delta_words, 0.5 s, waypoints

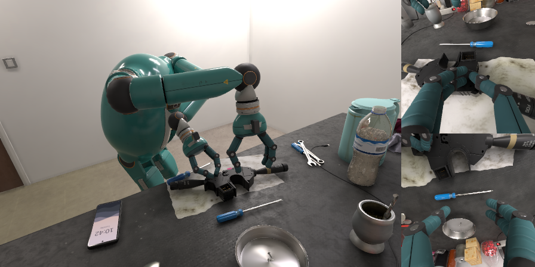R 115 354 530, 6 98 -17, 97 -2 23, 66, tips 0 -42 146, 12 40 147, -12 41 147. L 5 438 621, 49 55 -67, -86 21 -46, 3, tips 0 10 146, 12 -10 146, -12 -10 146. Camera 493, -3 42 90, 100 8 0

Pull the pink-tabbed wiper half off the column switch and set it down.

R right 2 up 3 away 54 tipaway 4 ccw 34 tipleft 9 open 1t500500500i500500500m500500500 L left 1 down 3 away 1 tipaway 0 close 1i500500500m500501501
